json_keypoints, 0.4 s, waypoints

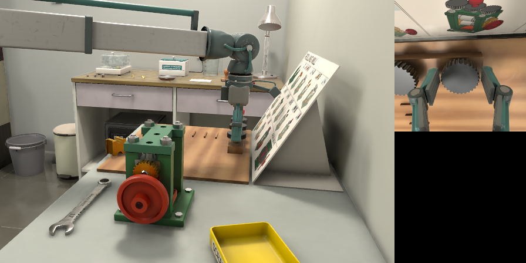R 911 395 55, 0 0 -100, -1 -100 0, 59. Base. Camera 931 -569 336, -13 95 -28, 99 14 3
{"arm": {"points": [911.5, 395.1, 174.7, 911.9, 434.8, 54.7, 911.0, 355.6, 54.7]}, "base": [0.0, 0.0, 0.000]}

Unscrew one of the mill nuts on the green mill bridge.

{"arm": {"points": [910.3, 394.0, 191.8, 911.1, 433.7, 71.9, 909.4, 354.6, 71.8]}}
